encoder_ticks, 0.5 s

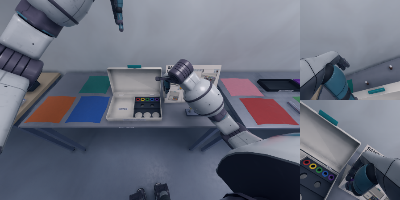R joints 34 37 -19 130 22 -105 47, 581 -246 193, 0 0 -100, 97 -24 0, 5, tips 22 46 153, 31 66 154, 6 75 154. L joints 99 17 -55 86 49 -104 51, 785 -22 530, -1 0 -100, -100 0 1, 119, tips 22 14 152, 30 -130 154, 6 -130 154. Torso joints 548. Base. Head -14 50. Camera 130 -19 673, 62 -15 -77, -24 -97 0
2431,2470,1827,3530,2296,852,2578,5,22,46,153,31,66,154,6,75,154,3171,2237,1426,3021,2608,859,2630,119,22,14,152,30,-130,154,6,-130,154,548,0,0,2048,1889,2617

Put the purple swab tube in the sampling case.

2469,2399,1741,3454,2218,880,2592,0,23,60,148,30,59,151,6,66,150,3171,2237,1426,3022,2608,859,2632,119,22,14,152,30,-130,154,6,-130,154,548,0,0,2048,1888,2617
